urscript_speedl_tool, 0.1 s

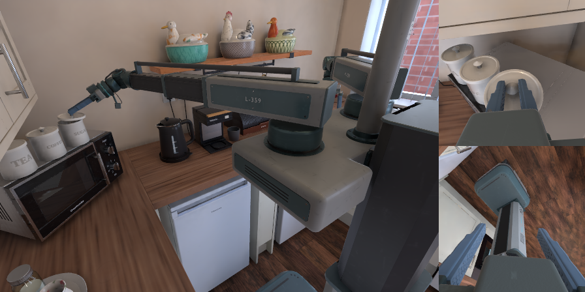R 511 370 1006, -5 94 -34, 99 1 -13, 80. L -606 245 840, -79 41 -46, -50 1 87, 19. Camera 1569, -2 46 89, 100 5 0

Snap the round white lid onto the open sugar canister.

speedl(in_tool([0.000, 0.000, 0.000, 0.00, 0.00, 0.00]), a=5) # right
rq_move(0) # right
speedl(in_tool([-0.017, 0.005, 0.030, 0.05, -0.15, 0.11]), a=5) # left
rq_move(226) # left
